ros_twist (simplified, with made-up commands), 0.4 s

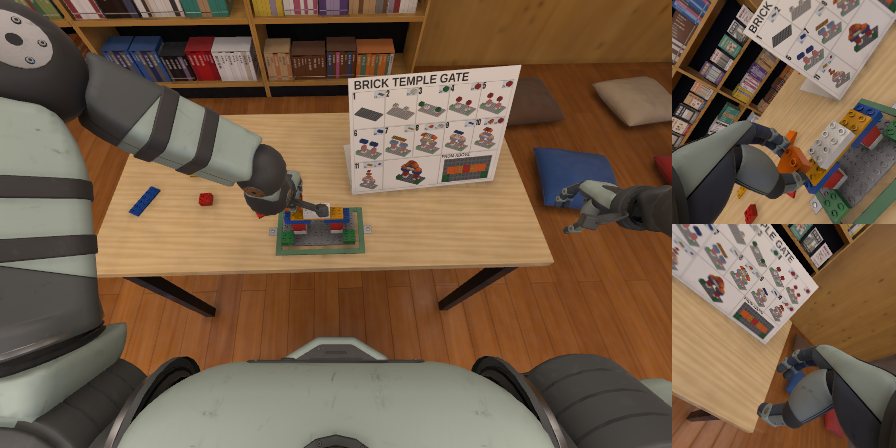R 389 -442 938, -1 0 -100, 98 -18 -1, 44, tips 13 11 104, 20 67 105, 5 68 105, -8 34 55. L 466 92 870, 0 1 -100, -100 3 0, 26, tips 13 -20 104, 21 -58 106, 6 -58 105, -8 -37 47. Base. Head 0 62. Camera 116 0 1422, 47 0 -88, 0 -100 0

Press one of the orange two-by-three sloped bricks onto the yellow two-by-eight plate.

right_twist: {linear: {x: 0.000, y: 0.000, z: 0.000}, angular: {x: 0.00, y: 0.00, z: 0.00}}
right_gripper: {position: 0.044}
right_thumb: {thumb_x: 0.000, thumb_y: 0.000, thumb_z: 0.000}
right_index: {index_x: 0.000, index_y: 0.000, index_z: 0.000}
right_middle: {middle_x: 0.000, middle_y: 0.000, middle_z: 0.000}
right_ring: {ring_x: 0.000, ring_y: 0.000, ring_z: 0.000}
left_twist: {linear: {x: 0.012, y: 0.005, z: -0.016}, angular: {x: 0.00, y: 0.00, z: 0.04}}
left_gripper: {position: 0.011}
left_thumb: {thumb_x: 0.000, thumb_y: 0.000, thumb_z: 0.000}
left_index: {index_x: 0.000, index_y: 0.000, index_z: 0.000}
left_middle: {middle_x: 0.000, middle_y: 0.000, middle_z: 0.000}
left_ring: {ring_x: 0.000, ring_y: 0.000, ring_z: 0.000}
cmd_vel: {linear: {x: 0.000, y: 0.001}, angular: {z: -0.001}}
head: {pan: 0.00, tilt: 0.00}
